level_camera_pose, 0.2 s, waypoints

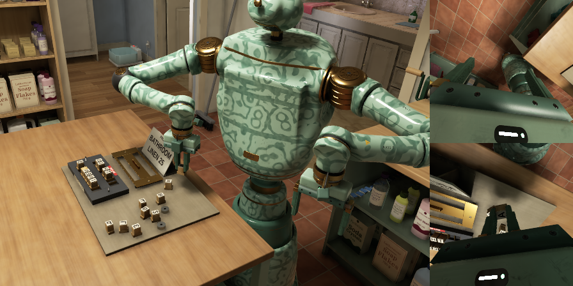R -79 704 1093, 0 100 0, 92 0 -38, 20. L 281 617 741, 0 100 0, -83 0 56, 110. Base. Camera 799, 2 49 87, 100 -4 0
R480676523500600500592500462020 L570654435500600500417500556110 B500500500

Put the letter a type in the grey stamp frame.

R469675523500600500571500429009
